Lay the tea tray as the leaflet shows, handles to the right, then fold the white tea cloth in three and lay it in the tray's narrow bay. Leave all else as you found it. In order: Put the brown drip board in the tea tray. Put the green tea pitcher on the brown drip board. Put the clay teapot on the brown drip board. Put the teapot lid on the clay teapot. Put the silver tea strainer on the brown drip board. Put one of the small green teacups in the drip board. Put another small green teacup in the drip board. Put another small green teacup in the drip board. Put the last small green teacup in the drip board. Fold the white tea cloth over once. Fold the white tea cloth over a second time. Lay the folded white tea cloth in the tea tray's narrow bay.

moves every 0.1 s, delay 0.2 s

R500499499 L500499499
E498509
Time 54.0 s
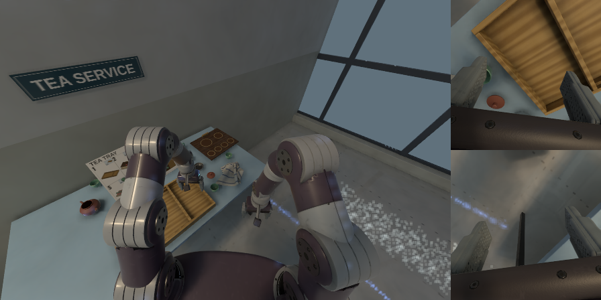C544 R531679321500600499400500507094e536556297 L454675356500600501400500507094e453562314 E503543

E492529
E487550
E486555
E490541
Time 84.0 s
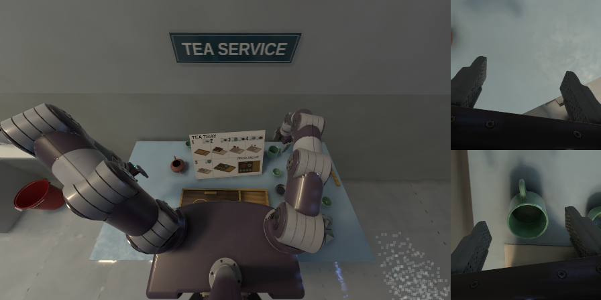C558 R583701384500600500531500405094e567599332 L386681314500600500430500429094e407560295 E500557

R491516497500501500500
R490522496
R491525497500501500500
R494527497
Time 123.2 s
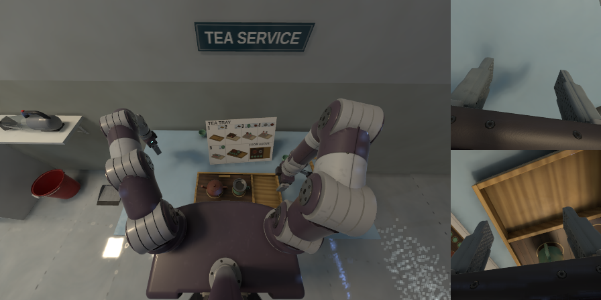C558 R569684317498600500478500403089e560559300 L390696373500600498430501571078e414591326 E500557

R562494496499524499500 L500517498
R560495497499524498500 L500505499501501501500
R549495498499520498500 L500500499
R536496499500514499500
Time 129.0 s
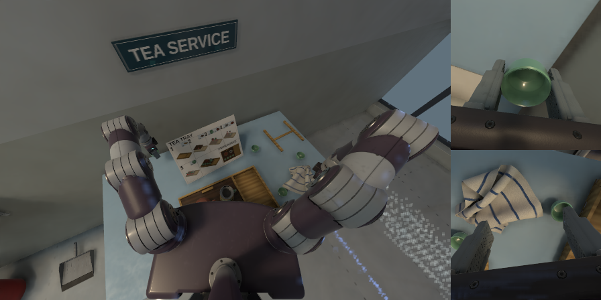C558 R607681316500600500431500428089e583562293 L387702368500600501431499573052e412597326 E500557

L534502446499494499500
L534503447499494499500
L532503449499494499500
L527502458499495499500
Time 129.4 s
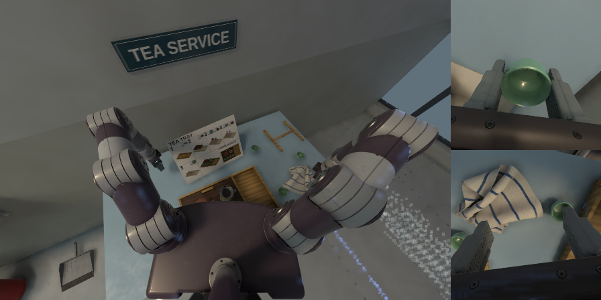C558 R607681316500600500431500428089e582562294 L400702346500600501425499566052e414583320 E500557

L520501469499497500500
L510500483
L503500494
hold
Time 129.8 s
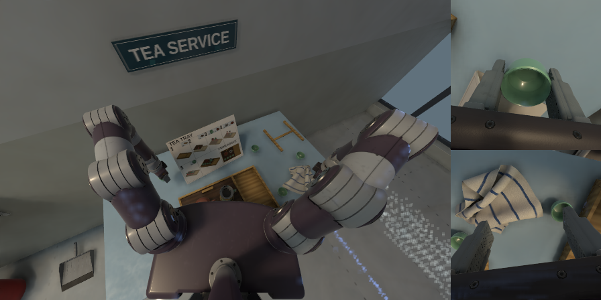C558 R607681316500600500431500428089e582562294 L410703330500600500421499561052e417578317 E500557

hold
hold
B497495505
B491486515
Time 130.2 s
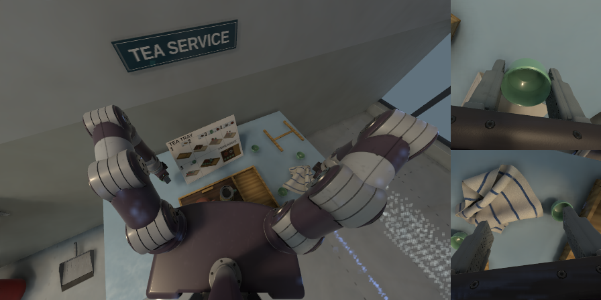C558 R607681316500600500431500428089e582562294 L411704329500600500421500561052e417578317 E500557

B485475527
B479465537
B474457545
B471451552
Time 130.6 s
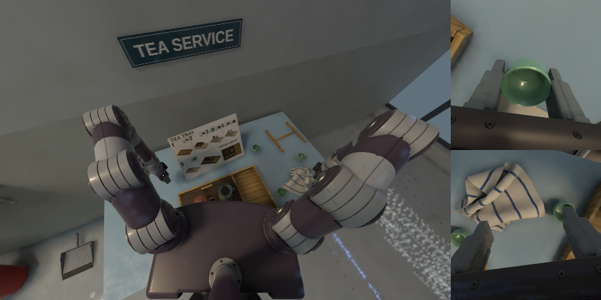C558 R608681315500600500431500428089e584562292 L412704329500600500421500561052e419578316 E500557

B469447557
B468444559
B468444559
B469446558
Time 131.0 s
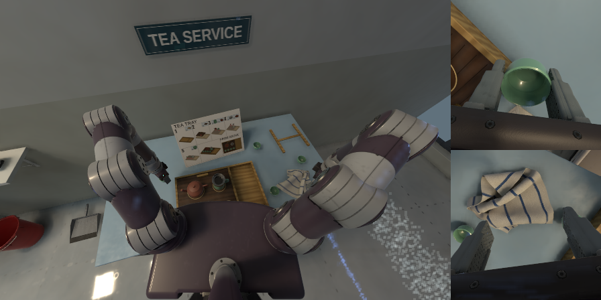C558 R607681316500600500431500428089e583562294 L411704330500600500421500561052e418578317 E500557

B471450554
B474455547
B478463539
B483473530
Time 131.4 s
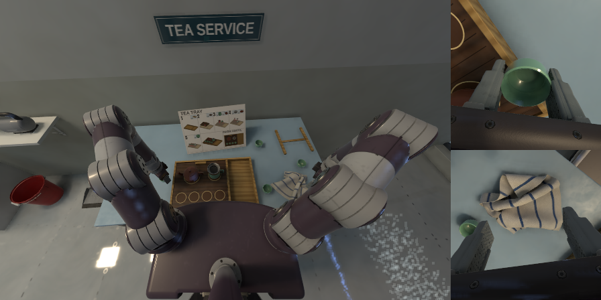C558 R606681316500600500431500428089e580562295 L410703330500600500421500561052e416578321 E500557

B489483519
hold
hold
L498500501
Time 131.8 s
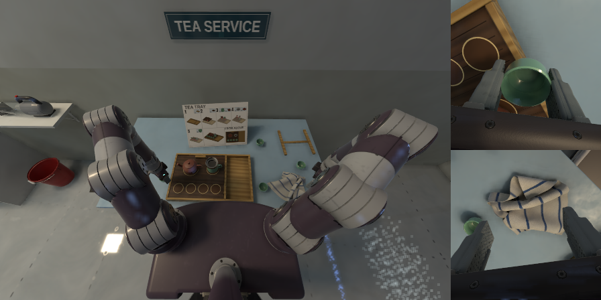C558 R606681317500600500431500428089e581562295 L410703330499600500421499561052e416578318 E500557

hold
hold
hold
hold
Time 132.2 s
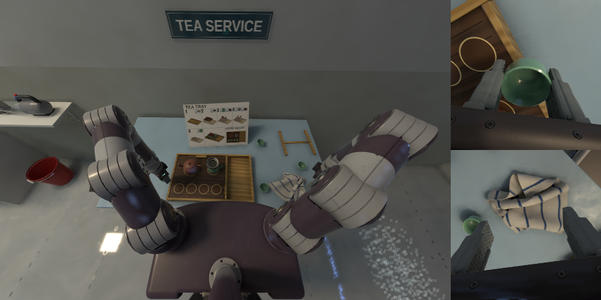C558 R607681316500600500431500428089e583562293 L411704329500600500421500561052e418578316 E500557

hold
hold
L508499494500502500500
L518499488500504500500
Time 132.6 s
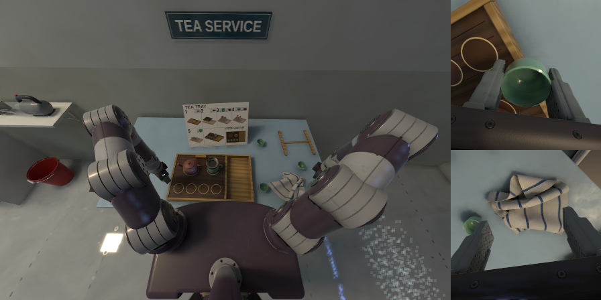C558 R607681316500600500431500428089e582562294 L410703329500600500421500561052e417578317 E500557

L528499482500507500500
Re499500500 L533499478500508500500e517497506
L530499480500507500500
L522500484500505499500
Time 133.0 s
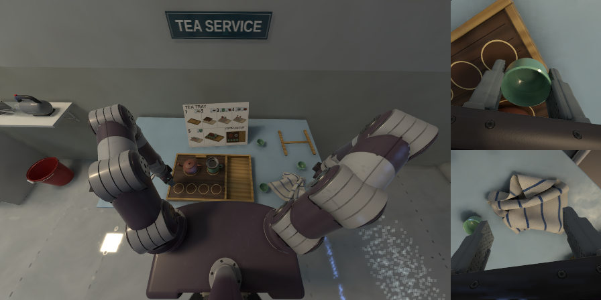C558 R607681316500600500431500428089e582562294 L419704324500600500426500567052e421577317 E500557

L511500491500503499500
L503500496
hold
hold
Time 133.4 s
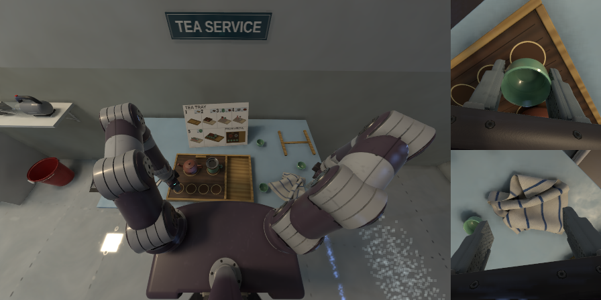C558 R607682316500600500431500428089e582563294 L427704319500600500430500572052e427577319 E500557

L499508501
L498517502
L498522502
L498522501
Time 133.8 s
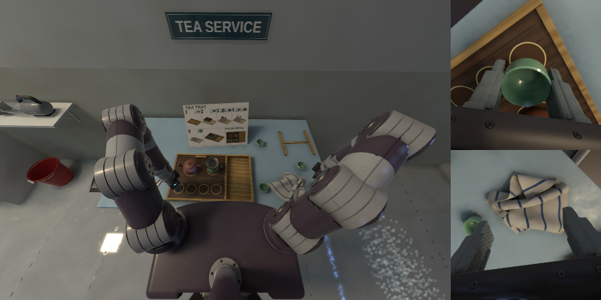C558 R607682316500600500431500428089e582563294 L427707319500600500430500572052e427579320 E500557

L499518499
L500512498
L500506499
L500502500500500500516
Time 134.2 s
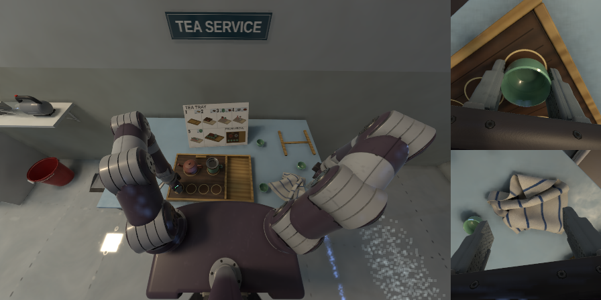C558 R607682316500600500431500428089e582563294 L427716320500600500430500572052e425588323 E500557

hold
hold
hold
hold
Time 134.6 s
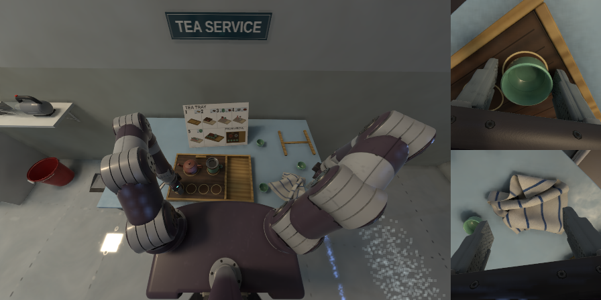C558 R607682316500600500431500428089e582563294 L427717320500600500430500572068e425590323 E500557

hold
R487501500500496500500 L499487499
R472502503500492500496 L499475499
R456503505500487500500 L495465499500499500500
R445505506500484500496 L488461498500496500500
R439505507501482500500 L474462497500491500500
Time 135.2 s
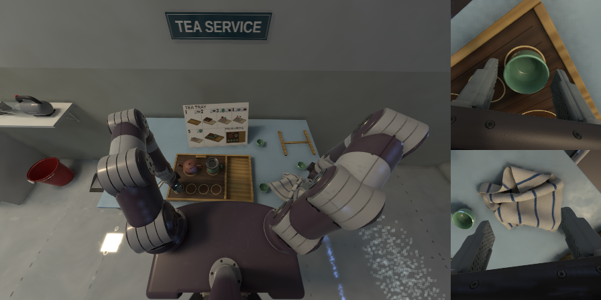C558 R599682317500600500437500422085e579562295 L426710320500600500430500571068e426585322 E500557

R439506506501482500497 L461468497500487500500
R445509505501483501500 L457474496500486500500
R452513506500483501500 L459478496499486499500
R462523504500483501500 L459478496499486499500
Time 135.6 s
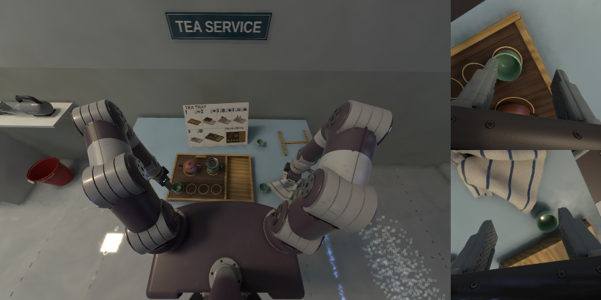C558 R574685320501600500459500409078e566561301 L414695319500600501421499561068e420570312 E500557

R475539503501481501500 L455477496500485500500
R487548501501482501500 L456478496500485501500
R495542500501486501500 L464481496499488501500
R499528499501491500500 L477487497499492501500
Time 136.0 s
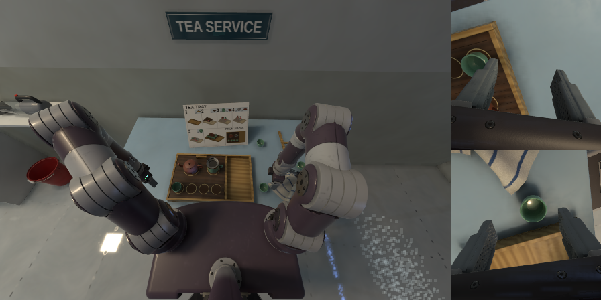C558 R561699322500600499485499401078e558570310 L396686318501600501410500543068e412563302 E500557

R500513498 L489494498
Re500503499 Le492496505
R501499499e498501493 L500499499500499500500e495497506
L501500499e498499502
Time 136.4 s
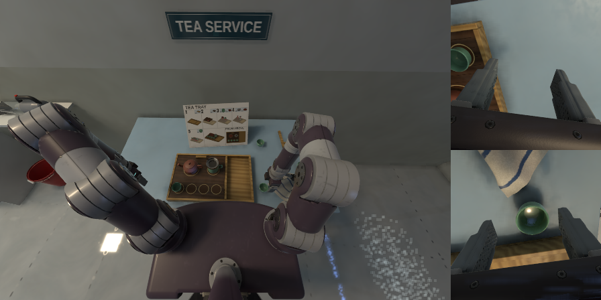C558 R559709322500600500495500400078e558582315 L387681317500600500406500534068e408561297 E500557

Le500499500
hold
hold
hold
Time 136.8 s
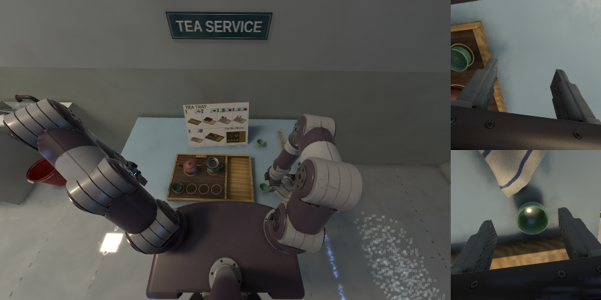C558 R560708322500600500495500400078e558582313 L387681317500600500406500533068e407560299 E500557

R495509498
R490519496
R489526496e493525513
R490528497e493527516
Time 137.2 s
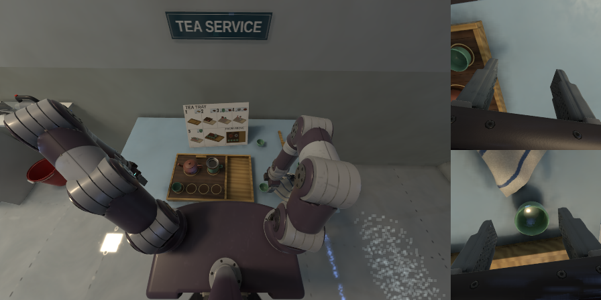C558 R558711322500600500495500400078e557583314 L387681317500600500406500533068e407560299 E500557

R493527498e495527511 Le500501499
R496523499
R498513499
hold
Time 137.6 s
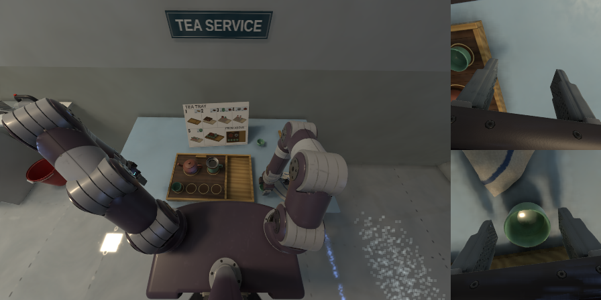C558 R554723321500600500495500400078e554596319 L387680317500600500406500533068e407559298 E500557

hold
hold
hold
R501499499500500500463
hold
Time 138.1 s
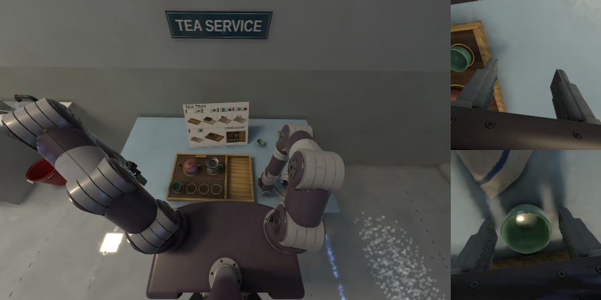C558 R554725321500600500495500400078e554597320 L387681317500600500406500533068e407559299 E500557

hold
hold
hold
hold
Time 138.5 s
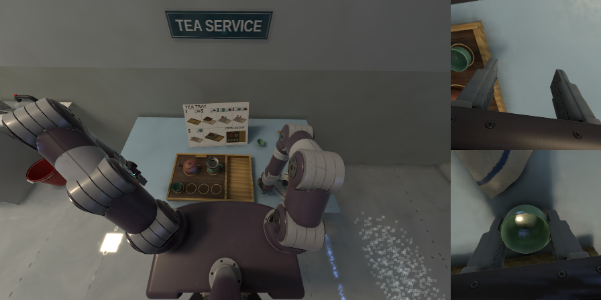C558 R554724321500600500495500400052e554597320 L387681317500600500406500533068e407559299 E500557

R500488499
R500475499
R496464499500498500500
R489461498499496500500e489462494 Le500500500
R471470498499491501500e473471497
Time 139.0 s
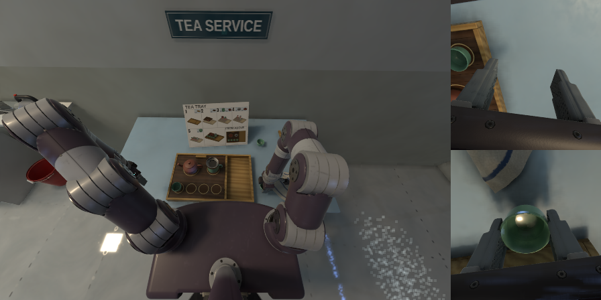C558 R554717321501600501495501400052e553592318 L387681317500600500406500533068e407559298 E500557

R454482498499485501500e458483498 Le500499502
R445491498500482500500e449491500 Le501500500
R442495497500481501500e447495499 Le502501499
R441496497500480501500e448497496 Le502500499
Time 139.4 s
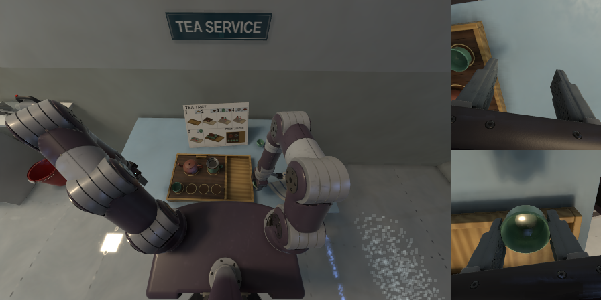C558 R539708321501600500512500401052e542581316 L387682317500600500406500533068e407560299 E500557

R442496497500480501500e449497494 Le502500499
R442496496500480501500
R443496498500481501500
R455496499500485501500
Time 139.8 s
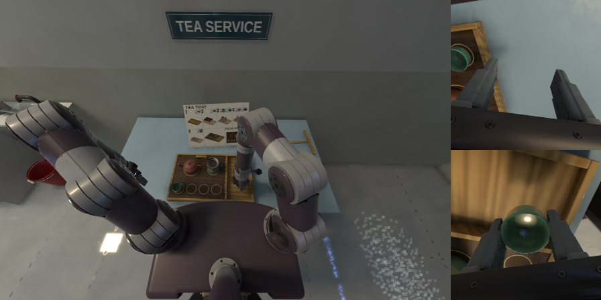C558 R514706320501600500540500408052e519579315 L388682317500600500406500533068e408560298 E500557

R468497500500489500500
R474497500500491500500
R476498499500492500500
R476498498500492501500
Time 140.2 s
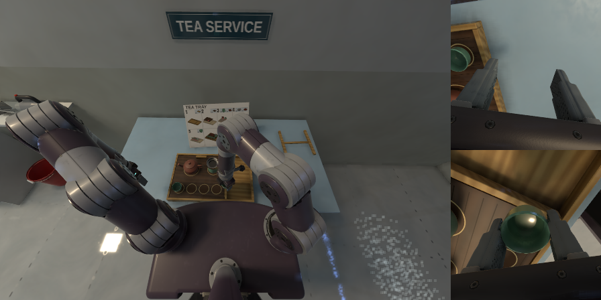C558 R497705320501600500557500418052e506579310 L388682317500600500406500533068e408560298 E500557

R476498497500492501500
R478498497500493500500
R486498498500495500500
hold
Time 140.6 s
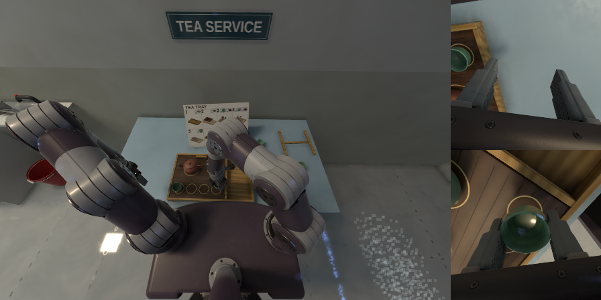C558 R486704319500600500567500426052e499579306 L388682317500600500406500533068e408560298 E500557

hold
hold
hold
hold
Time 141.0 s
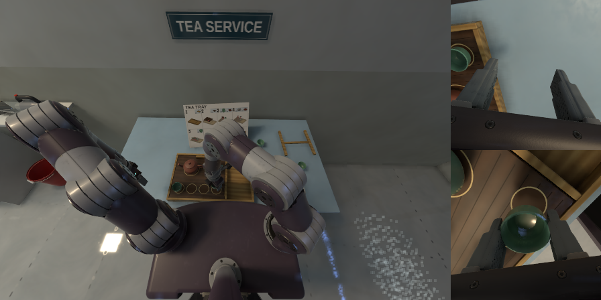C558 R484704319500600500569500428052e498580305 L388681317500600500406500533068e408560298 E500557

R501508498
R502518496
R503522496
R502522497
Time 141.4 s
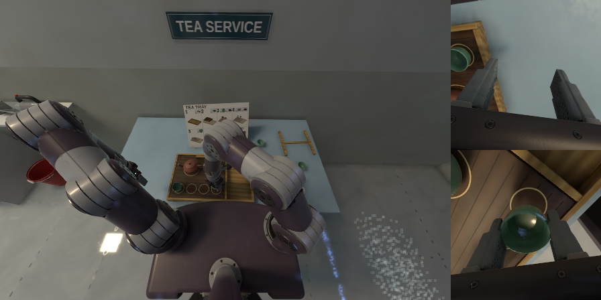C558 R484708319501600500569499427052e496583306 L388681317500600500406500533068e408560298 E500557

R502518498
R501513499
hold
R501501499501500501516
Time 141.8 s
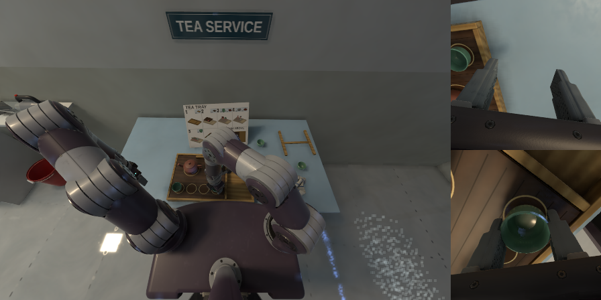C558 R484716318501600500569499428052e495590307 L388681317500600500406500533068e408560298 E500557

hold
R501500499500500500500
hold
hold
